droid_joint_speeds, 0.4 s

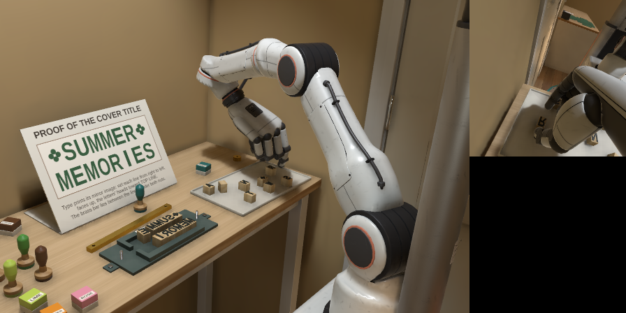R joints 20 41 67 -75 134 119, 540 -320 54, -5 -30 -95, -100 5 3, 27, tips 21 32 176, 21 99 178, 9 62 105, -14 57 94, -30 55 84. Torso joints 372. Base. Camera -209 731 571, 60 -71 -37, -75 -66 5

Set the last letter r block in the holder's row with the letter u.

[-0.01, 0.06, 0.02, 0.10, -0.11, 0.14, 0.87, 0.000, 0.007, 0.000, 0.001, -0.003, 0.001, 0.000, 0.000, 0.000, 0.000, 0.000, 0.000, 0.000, 0.000, 0.000, 0.000, 0.000, 0.000, 0.000]
